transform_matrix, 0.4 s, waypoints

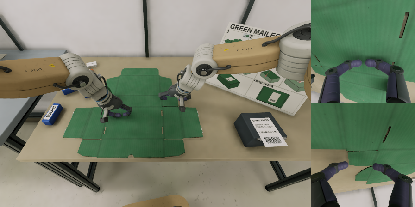R 543 -169 826, 44 12 -89, 10 98 18, 55, tips 0 -42 133, 0 29 131. L 503 58 807, 12 -29 -95, 21 94 -26, 7, tips 0 13 130, 0 -11 131. Base. Head -10 49. Camera 102 -15 1333, 64 -12 -76, -18 -98 0
right matrix: -0.894 0.096 0.438 0.543 0.163 0.980 0.117 -0.169 -0.418 0.176 -0.891 0.826; gripper: 0.055; thumb: 0.000 -0.042 0.133; index: 0.000 0.029 0.131
left matrix: -0.970 0.214 0.116 0.503 0.172 0.941 -0.293 0.058 -0.172 -0.264 -0.949 0.807; gripper: 0.007; thumb: 0.000 0.013 0.130; index: 0.000 -0.011 0.131
base: 0.000 0.000 0.000
head: -0.179 0.855

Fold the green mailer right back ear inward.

right matrix: -0.896 0.102 0.431 0.539 0.160 0.982 0.099 -0.187 -0.413 0.158 -0.897 0.802; gripper: 0.044; thumb: 0.000 -0.031 0.131
left matrix: -0.969 0.215 0.121 0.504 0.171 0.940 -0.295 0.059 -0.177 -0.265 -0.948 0.805; gripper: 0.004; thumb: 0.000 0.011 0.130; index: 0.000 -0.010 0.130
